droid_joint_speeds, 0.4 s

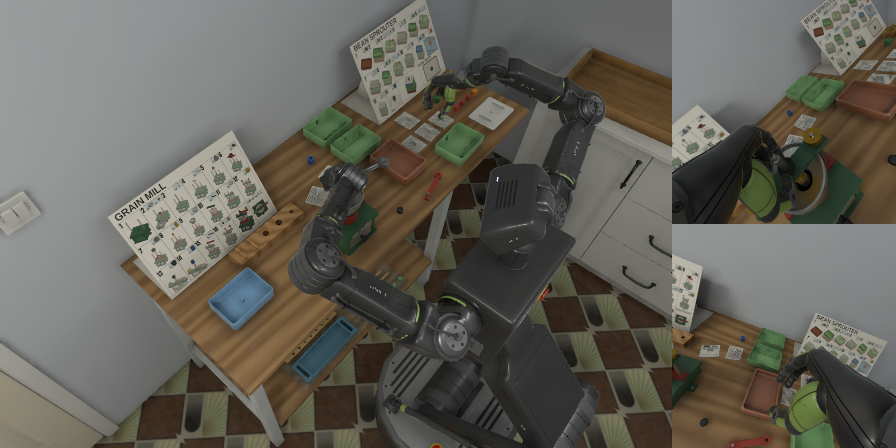R joints 146 72 -111 108 -82 81 -128, 439 -318 317, 4 26 -97, 98 -18 -1, 33, tips 15 23 125, 24 71 125, 6 71 125, -10 41 66, -21 39 60. L joints 126 25 -116 103 90 -47 64, 503 1 191, -3 -13 -99, -94 35 -2, 11, tips 17 -29 106, 18 -64 108, 7 -45 63, -10 -43 56, -22 -42 51. Torso joints 335. Base. Camera -87 681 1287, 40 -43 -81, -75 -66 -1

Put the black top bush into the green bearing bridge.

[0.00, 0.00, 0.00, 0.00, 0.00, 0.00, 0.00, 0.66, 0.000, 0.000, 0.000, 0.000, 0.000, 0.000, 0.000, 0.000, 0.000, 0.000, 0.000, 0.000, 0.000, 0.000, 0.000, -0.02, 0.00, -0.02, 0.02, -0.04, 0.02, 0.03, 1.00, 0.000, 0.000, 0.000, 0.000, 0.000, 0.000, 0.000, 0.000, 0.000, 0.000, 0.000, 0.000, 0.000, 0.000, 0.000, 0.000, 0.000, 0.000, 0.000]
